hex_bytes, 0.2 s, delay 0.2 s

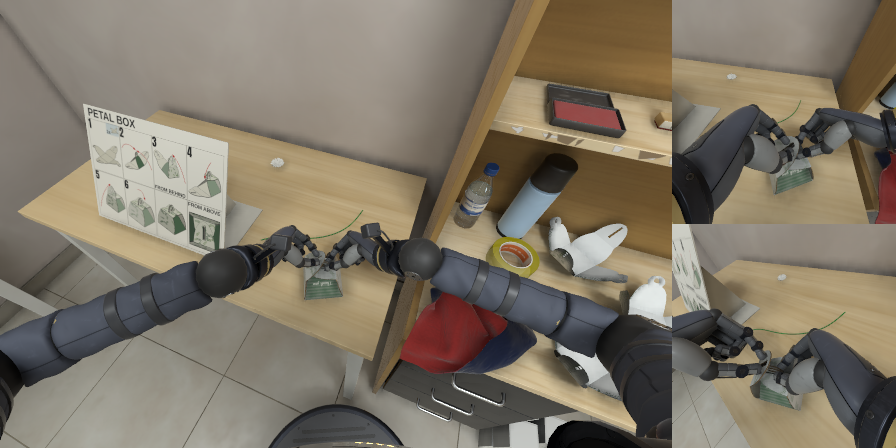R -15 573 337, -73 66 -17, -7 17 98, 0, tips 16 38 124, 17 54 125, 6 44 67, -10 41 59, -22 41 54. L -46 538 332, 63 77 5, 8 0 -100, 0, tips 16 -37 123, 16 -58 124, 6 -44 69, -10 -40 61, -21 -40 55. Base. Head -3 52. Camera 652, 0 79 62, 100 0 0

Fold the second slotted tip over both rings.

800800800800800800FFF8008008008008008008008008008007F980E8008008008127FC8218067F17FCFFF800800800800800800800800800800800800800800800800800800800800
